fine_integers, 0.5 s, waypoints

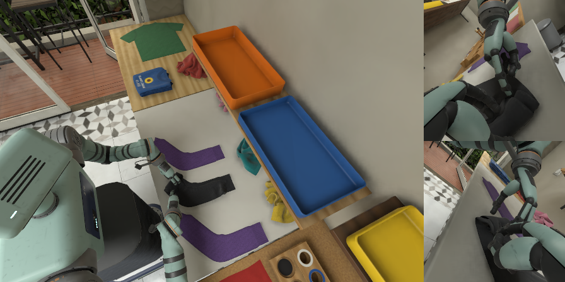R 346 -24 790, 6 16 -98, 38 91 18, 0, tips 28 65 79, 24 92 102, 5 34 54. L 365 78 806, 4 -17 -98, -51 85 -17, 38, tips 13 -14 104, 18 -64 105, 3 -65 105. Base. Camera 403 -276 1696, 21 46 -86, 91 -40 1
34576,-2360,79032,6060,30385,2707,0,2756,6517,7901,2372,9201,10180,464,3359,5388,36535,7772,80580,8249,-30138,2830,3776,1282,-1423,10447,1779,-6390,10538,342,-6529,10511,0,0,0

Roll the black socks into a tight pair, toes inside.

34579,-2362,79025,6061,30387,2708,0,2755,6510,7898,2365,9200,10179,466,3429,5371,36552,7685,79425,8259,-30218,2362,2704,1284,-2017,10423,1782,-5903,10465,344,-6116,10458,7,-4,-1
